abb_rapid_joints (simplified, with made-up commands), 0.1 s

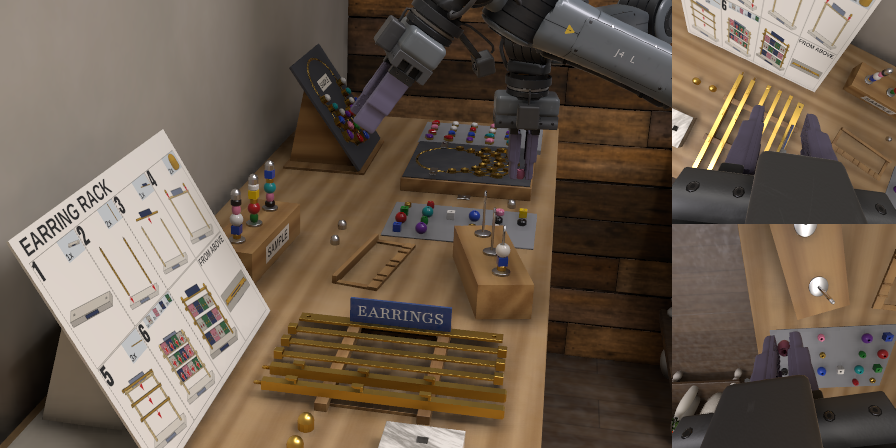R joints -15 14 -47 117 -12 -97 -30, 204 -26 157, 0 0 -100, 100 1 0, 13. L joints -14 0 4 134 13 -85 -8, 431 302 327, 57 8 -82, 14 -99 0, 40. Torso joints 700. Base. Camera 364 1515 655, 8 -93 -36, -100 -9 1
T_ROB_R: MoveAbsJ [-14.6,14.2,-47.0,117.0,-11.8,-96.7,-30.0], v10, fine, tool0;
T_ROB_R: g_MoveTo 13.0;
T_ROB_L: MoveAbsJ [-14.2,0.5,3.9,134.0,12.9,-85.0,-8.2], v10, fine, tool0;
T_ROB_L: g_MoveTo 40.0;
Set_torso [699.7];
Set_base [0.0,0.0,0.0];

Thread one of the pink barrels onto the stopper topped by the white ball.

T_ROB_R: MoveAbsJ [-9.3,8.5,-51.8,112.3,-12.0,-100.3,-28.3], v300, fine, tool0;
T_ROB_R: g_MoveTo 8.3;
T_ROB_L: MoveAbsJ [-14.1,0.5,3.9,134.0,12.9,-85.1,-8.3], v10, fine, tool0;
